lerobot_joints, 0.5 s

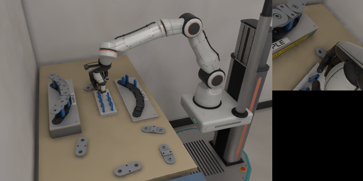R joints -1 23 83 -53 80 62, 692 -72 47, -4 13 -99, 30 -94 -14, 11, tips 25 44 154, 25 90 156, 9 62 105, -14 57 94, -30 55 84. Torso joints 354. Base. Camera 809 1116 828, -22 -81 -55, -96 27 0
{"j1.pos": -1.3, "j2.pos": 23.2, "j3.pos": 83.3, "j4.pos": -53.1, "j5.pos": 79.7, "j6.pos": 61.6, "grip.pos": 8, "thumb_x.pos": 24.8, "thumb_y.pos": 43.7, "thumb_z.pos": 154.4, "index_x.pos": 25.0, "index_y.pos": 89.5, "index_z.pos": 156.4, "middle_x.pos": 8.7, "middle_y.pos": 61.9, "middle_z.pos": 104.8, "ring_x.pos": -13.9, "ring_y.pos": 57.1, "ring_z.pos": 93.9, "little_x.pos": -30.2, "little_y.pos": 55.4, "little_z.pos": 84.4, "t1.pos": 354.1, "forward.pos": 0.0, "left.pos": 0.0, "turn_left.pos": 0.0}

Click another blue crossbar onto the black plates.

{"j1.pos": -1.3, "j2.pos": 23.2, "j3.pos": 83.3, "j4.pos": -53.1, "j5.pos": 79.7, "j6.pos": 61.6, "grip.pos": 4, "thumb_x.pos": 24.4, "thumb_y.pos": 47.3, "thumb_z.pos": 154.4, "index_x.pos": 25.5, "index_y.pos": 83.5, "index_z.pos": 156.5, "middle_x.pos": 8.6, "middle_y.pos": 62.1, "middle_z.pos": 105.2, "ring_x.pos": -13.9, "ring_y.pos": 57.1, "ring_z.pos": 94.1, "little_x.pos": -29.9, "little_y.pos": 55.5, "little_z.pos": 84.2, "t1.pos": 354.1, "forward.pos": 0.0, "left.pos": 0.0, "turn_left.pos": 0.0}
